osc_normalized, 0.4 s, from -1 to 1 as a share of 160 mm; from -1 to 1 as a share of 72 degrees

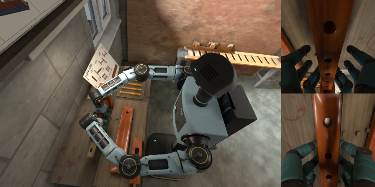R 591 -43 889, 1 -1 -100, -100 1 -1, 25, tips 18 -20 130, 19 21 131, -19 22 131, -19 -20 130. L 591 30 891, 1 -35 -94, 100 1 1, 72, tips 19 45 131, 19 -43 131, -19 -43 131, -19 43 131. Base. Camera 323 381 1742, 2 -60 -80, -99 -10 5

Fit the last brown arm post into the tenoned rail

[0.000, 0.000, 0.000, 0.000, 0.000, 0.000, 0.81, 0.000, 0.000, 0.000, 0.000, 0.000, 0.000, 0.000, 0.000, 0.000, 0.000, 0.000, 0.000, 0.002, 0.044, 0.113, 0.000, 0.000, 0.000, -0.34, 0.000, 0.000, 0.000, 0.000, 0.000, 0.000, 0.000, 0.000, 0.000, 0.000, 0.000, 0.000, 0.000, 0.000, 0.000]
